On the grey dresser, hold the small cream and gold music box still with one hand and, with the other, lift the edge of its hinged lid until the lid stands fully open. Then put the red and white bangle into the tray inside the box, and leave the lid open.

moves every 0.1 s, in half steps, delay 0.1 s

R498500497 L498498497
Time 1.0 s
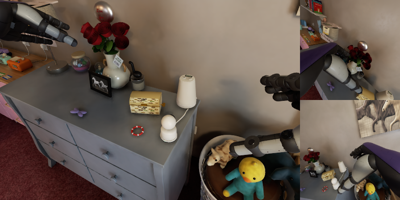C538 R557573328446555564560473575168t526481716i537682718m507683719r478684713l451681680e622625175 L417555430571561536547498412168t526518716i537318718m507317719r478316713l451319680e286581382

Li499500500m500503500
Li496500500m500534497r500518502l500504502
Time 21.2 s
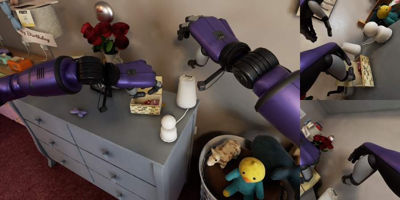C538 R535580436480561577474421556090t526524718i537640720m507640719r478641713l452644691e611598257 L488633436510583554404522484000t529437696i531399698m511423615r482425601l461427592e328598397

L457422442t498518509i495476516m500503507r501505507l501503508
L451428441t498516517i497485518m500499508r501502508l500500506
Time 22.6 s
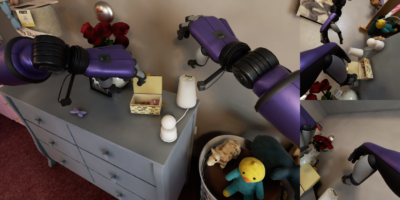C538 R535580436480561577474421556090t526524718i537640720m507640719r478641713l452644691e611598257 L471609416510584554404522484044t527466716i526370718m510424630r483430615l463431604e317585396

hold
hold
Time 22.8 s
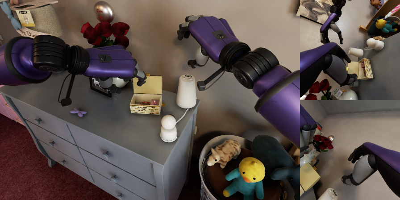C538 R535580436480561577474421556090t526524718i537640720m507640719r478641713l452644691e611598257 L471609416510584554404521484044t527466716i526370718m510424630r483430615l463431604e317585396

hold
hold
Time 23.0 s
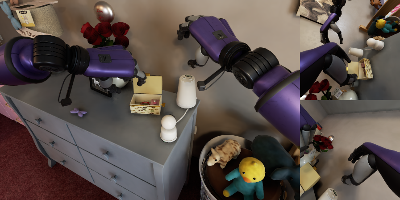C538 R535580436480561577474421556090t526524718i537640720m507640719r478641713l452644691e611598257 L471609416510584554404521484044t527466716i526370718m510424630r483430615l463431604e317585396

done
